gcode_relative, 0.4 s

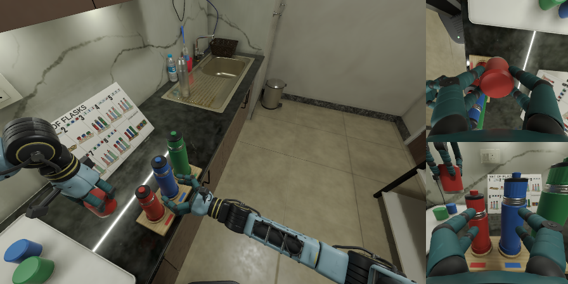R 404 120 1017, 42 91 0, 91 -42 0, 68, tips 19 -42 131, 19 42 131, -19 42 131, -19 -42 131. L 338 299 1107, 0 1 -100, 32 95 1, 37, tips 19 26 131, 19 -27 131, -19 -28 131, -19 26 131. Base. Camera 132 0 1544, 68 -2 -74, -3 -100 0

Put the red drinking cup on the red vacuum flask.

T1 G91 G1 X-30.2 Y28.4 Z-41.5 A-0.3 B-0.1 C0.5 S68.3
T2 G91 G1 X36.0 Y-64.4 Z18.4 A0.5 B0.0 C18.8 S21.8
